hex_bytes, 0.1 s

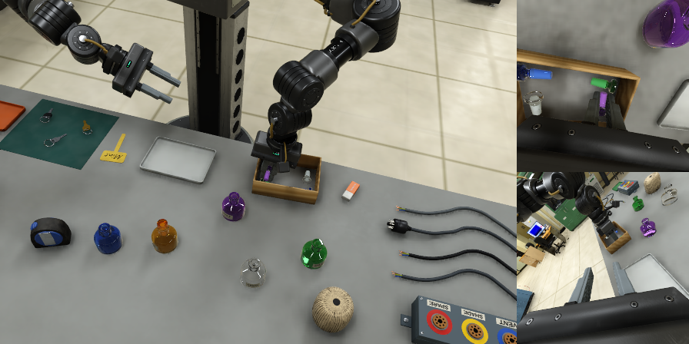R -155 623 785, 90 41 -16, -34 42 -84, 36. L 88 794 689, -14 99 3, -97 -14 19, 12. Camera 1613, 6 75 66, 100 -8 0

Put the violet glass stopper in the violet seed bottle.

800800800800800800AC37FC8037537FB80E7E6FFF
